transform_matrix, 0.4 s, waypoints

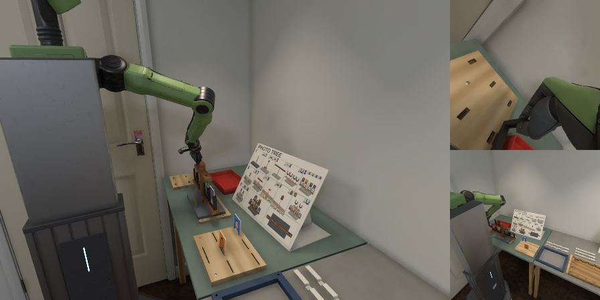R 309 -552 97, -3 -36 -93, 100 -8 0, 0, tips 15 33 125, 17 52 126, 7 44 69, -10 38 58. Base. Camera -934 -140 558, 87 -40 -28, -43 -90 -3
matrix: 0.075 0.997 -0.026 0.309 0.929 -0.079 -0.363 -0.552 -0.363 0.003 -0.932 0.097; gripper: 0.000; thumb: 0.015 0.033 0.125; index: 0.017 0.052 0.126; middle: 0.007 0.044 0.069; ring: -0.010 0.038 0.058
base: 0.000 0.000 0.000

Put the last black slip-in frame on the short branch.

matrix: -0.092 0.995 0.044 0.373 0.804 0.100 -0.586 -0.478 -0.587 -0.018 -0.809 0.213; thumb: 0.017 0.049 0.120; index: 0.019 0.041 0.122; middle: 0.007 0.044 0.070
base: 0.000 0.000 0.001
